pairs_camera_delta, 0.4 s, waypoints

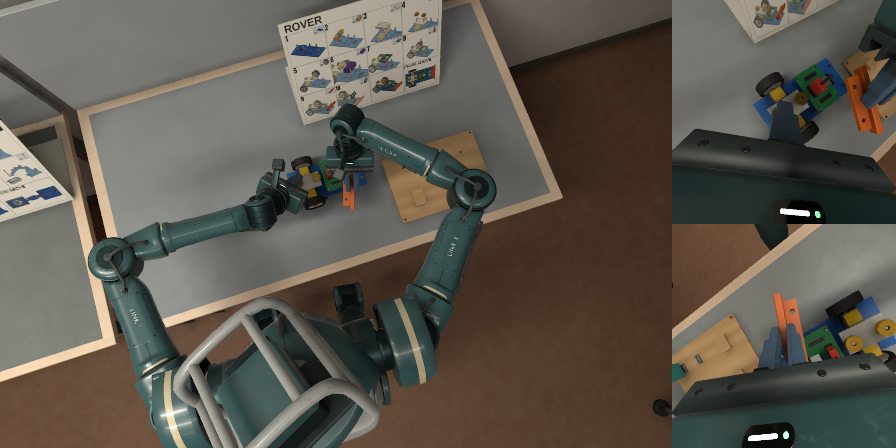R 41 -97 1109, 8 59 80, -100 1 9, 10. L -98 -115 1113, 30 -43 85, 89 46 -8, 0. Base. Camera 2008, 0 -17 -99

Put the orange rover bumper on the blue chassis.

R: position x=+35 y=-70 z=+34 rotation rx=-7.4 ry=-6.4 rz=-14.7 grip=-10 | L: position x=+1 y=+0 z=+8 rotation rx=+0.0 ry=-0.1 rz=+0.2 | base forward=+0 left=+0 turn_left=+0.0
